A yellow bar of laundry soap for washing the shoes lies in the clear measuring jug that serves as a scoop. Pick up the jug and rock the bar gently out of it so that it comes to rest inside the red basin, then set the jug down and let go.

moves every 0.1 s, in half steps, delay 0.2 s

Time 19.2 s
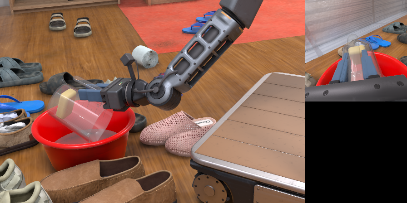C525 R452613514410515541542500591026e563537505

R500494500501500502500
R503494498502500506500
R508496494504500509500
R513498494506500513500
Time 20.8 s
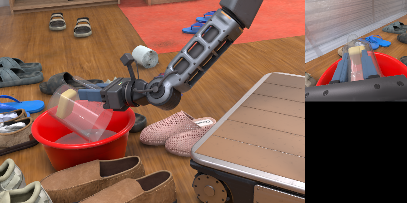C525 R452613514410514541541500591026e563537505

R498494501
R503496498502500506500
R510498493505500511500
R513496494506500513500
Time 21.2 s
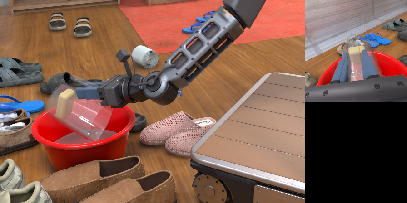C525 R452613515410515541541500591026e563537505

R514498492505500514500
R513498494505500514500
R509498496505500511500
R508498497504500509500
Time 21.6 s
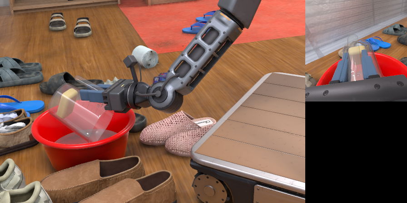C525 R455613513409506541541500591026e558537505

R503496498
hold
hold
hold
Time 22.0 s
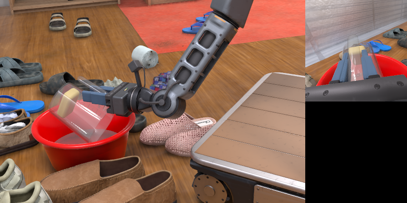C525 R455613513409502541541500591026e554536505

R498494501500500500500
R496494501499500496500
R492494503497500492500
R490492507496500491500
R489492508496500488500
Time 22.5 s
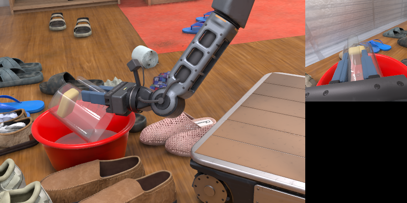C525 R454613513409506541541500591026e557537505

R487490506496500488500
R489492505496500491500
R495494503
hold
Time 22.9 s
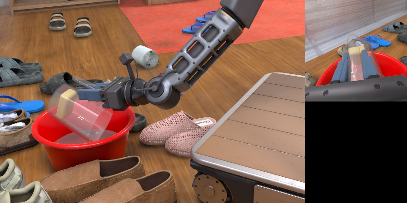C525 R452613514410515541541500591026e563537505

R503494498502500506500
R508496494504500509500
R513498494506500513500
R514500492506500515500
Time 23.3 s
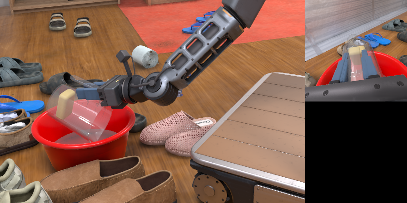C525 R452613514410514541542500591026e562537505

R514498492506500515500
R509496496505500511500
R505496497503500508500
R502496499500500503500
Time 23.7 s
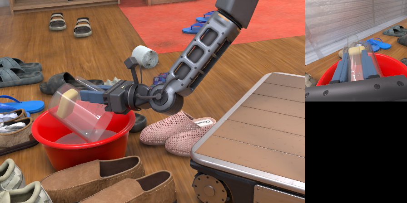C525 R455613513409503541541500591026e556536505

R497494502499500498500
R493494505497500492500
R490492507496500491500
R489492508496500488500
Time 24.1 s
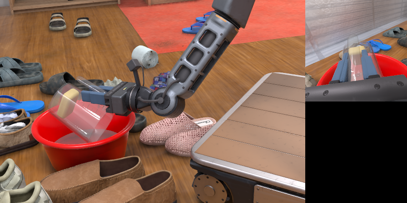C525 R454613513409504542542500591026e557537505

R489492508496500488500
R491492504496500491500
R495494503497500495500
R498494501501500502500
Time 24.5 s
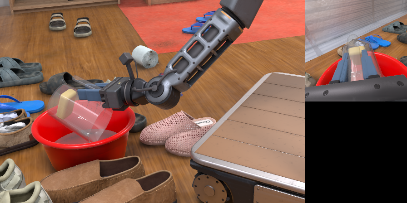C525 R452613514410516541542500591026e564537505

R503494498502500506500
R508496494504500509500
R513498494506500513500
R514500492506500515500
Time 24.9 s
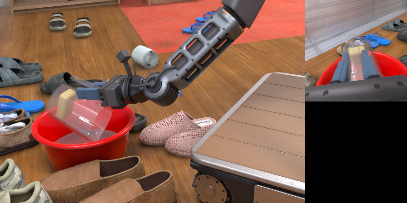C525 R452612514410515541542500591026e563537505

R513498491506500515500
R508496494505500511500
R506496498503500508500
R503496500500500503500
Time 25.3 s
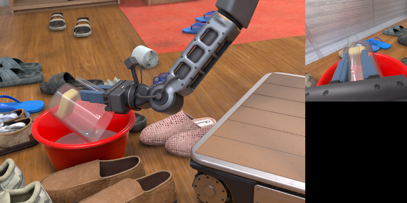C525 R455613513409504542542500591026e555536505

R496494501499500498500
R491494504497500492500
R489492508496500491500
R490492510496500488500
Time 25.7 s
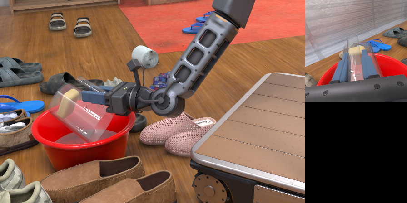C525 R454613513409505542542500591026e557537505

R490492507496500488500
R491492504496500491500
hold
hold
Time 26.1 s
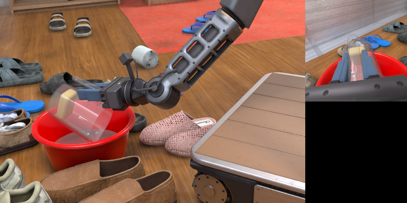C525 R452613514410516541542500591026e563537505

R503496498502500506500
R508496494504500509500
R513498494506500513500
R514498492506500515500
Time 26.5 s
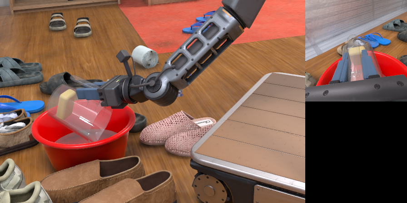C525 R452613514410513541542500591026e562537505

R513498494506500515500
R509498496505500511500
R508496497503500508500
hold
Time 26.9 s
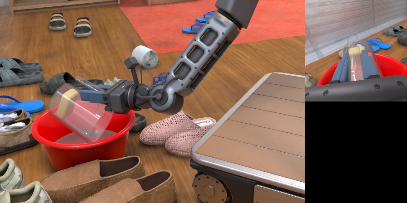C525 R455613513409504542542500591026e555536505

hold
hold
R497496502500500500500
R494496502500500497500
R491494504497500492500
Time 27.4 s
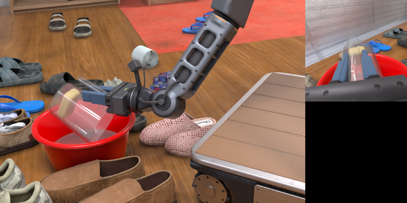C525 R455613513409502542542500591026e554536505

R489492505495500489500
R489492508495500489500
R489492508495500489500
R490492507496500491500
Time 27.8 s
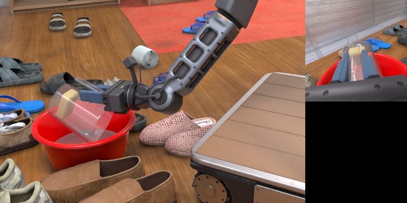C525 R453613514410511541542500591026e560537505

hold
hold
R503496498503500505500
R508496494504500509500
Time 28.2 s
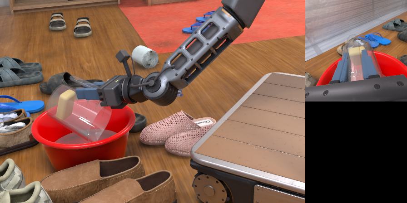C525 R451613515410516541542500591026e563537505

R513498494505500514500
R514498492506500515500
R513498494508500514500
R510498493505500511500
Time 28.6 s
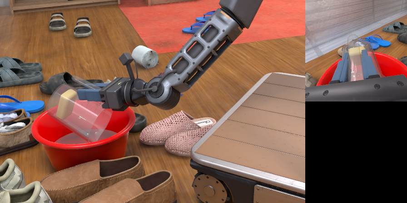C525 R454613514409508542542500591026e558537505

R506496498503500508500
R503494500501500502500
R497494502499500498500
R492494503497500492500
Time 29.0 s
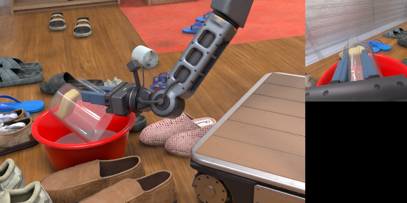C525 R455613513409502541541500591026e554536505

R487492506496500491500
R489492508495500489500
R489492508495500489500
R492492506496500491500
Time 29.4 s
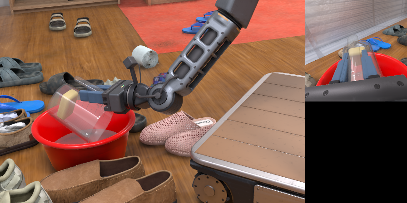C525 R452613514410511541541500591026e560537505

R495492503498500494500
R500494500501500502500
R503496498502500506500
R508498494504500509500
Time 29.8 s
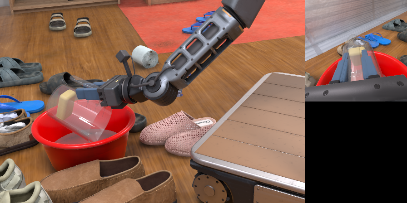C525 R451613515410516541542500591026e563537505

R513498494506500513500
R514498492506500515500
R513498494506500515500
R510498493505500511500
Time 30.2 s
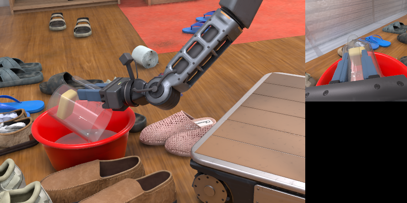C525 R453613514409509541542500591026e559537505

R506496498503500508500
R502494499501500502500
R497494502499500498500
R493494505497500492500
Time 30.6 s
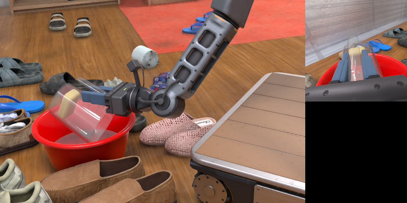C525 R455613513409503541541500591026e554536505

R489492508496500491500
R489492508495500489500
R487490506495500489500
R491492504496500491500
